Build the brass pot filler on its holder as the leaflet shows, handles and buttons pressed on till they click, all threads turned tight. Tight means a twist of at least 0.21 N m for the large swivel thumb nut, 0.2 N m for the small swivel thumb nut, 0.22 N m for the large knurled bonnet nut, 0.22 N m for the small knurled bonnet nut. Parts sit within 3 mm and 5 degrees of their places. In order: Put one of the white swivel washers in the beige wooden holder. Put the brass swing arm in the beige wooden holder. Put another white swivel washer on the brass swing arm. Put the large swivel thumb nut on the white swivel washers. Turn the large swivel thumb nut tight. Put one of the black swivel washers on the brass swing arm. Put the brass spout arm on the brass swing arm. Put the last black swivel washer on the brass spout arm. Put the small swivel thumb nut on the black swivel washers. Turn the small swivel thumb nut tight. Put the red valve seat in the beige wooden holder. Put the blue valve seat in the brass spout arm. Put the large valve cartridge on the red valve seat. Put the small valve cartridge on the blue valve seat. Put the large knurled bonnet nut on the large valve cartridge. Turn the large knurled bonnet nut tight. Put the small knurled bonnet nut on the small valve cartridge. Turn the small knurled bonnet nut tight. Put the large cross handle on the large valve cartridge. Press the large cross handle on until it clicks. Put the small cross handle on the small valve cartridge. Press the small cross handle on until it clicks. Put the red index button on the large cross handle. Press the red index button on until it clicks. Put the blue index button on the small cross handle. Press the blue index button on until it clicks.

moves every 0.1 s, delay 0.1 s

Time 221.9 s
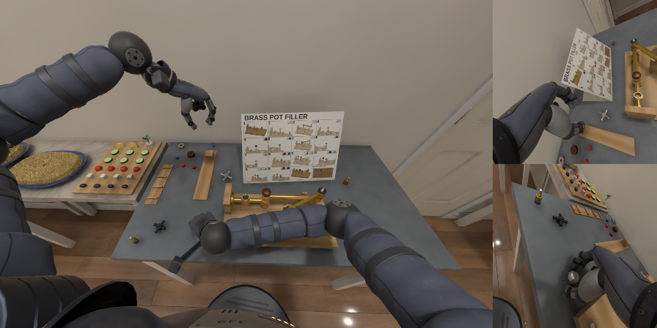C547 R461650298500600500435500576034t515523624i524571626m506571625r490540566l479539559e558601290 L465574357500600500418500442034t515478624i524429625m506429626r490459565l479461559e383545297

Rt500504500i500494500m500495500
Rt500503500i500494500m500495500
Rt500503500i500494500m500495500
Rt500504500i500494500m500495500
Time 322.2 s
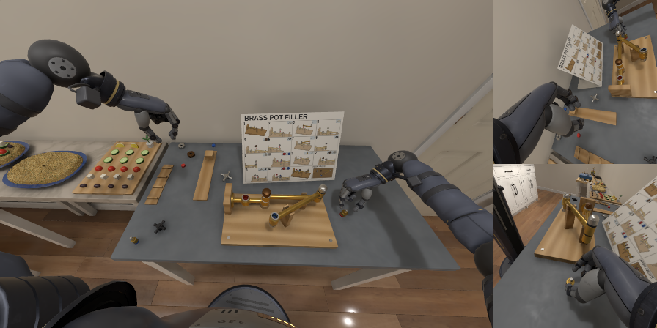C547 R594638319489590458402498522017t515525624i516569626m506543574r490540566l479539559e620587261 L442574340500600500418500442022t515472625i523435626m506435625r490460566l479461559e368550274

R500506499
R500503500
hold
hold
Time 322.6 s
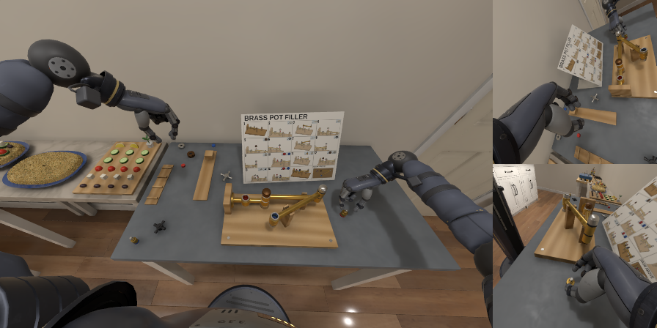C547 R594640319488590457402498522017t515525624i516569626m506543574r490540566l479539559e620587261 L442574340500600500418500442022t515472625i523435626m506435625r490460566l479461559e368550274

hold
Rt500496501i500505501m499500504
Rt499485502i502517502m499505521
Rt500473501i505528500m498527543
Rt500469499i505529498m499552545
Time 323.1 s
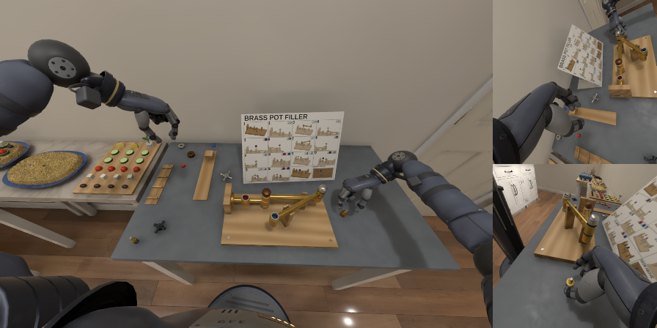C547 R594640319489590457402498522041t515511626i517586628m505548597r490540566l479539559e620587261 L442574340500600500418500442022t515472625i523435626m506435625r490460566l479461559e368550274

Rt500477497i506520497m499553528
Rm502539508
Rt500495499m502519500
hold
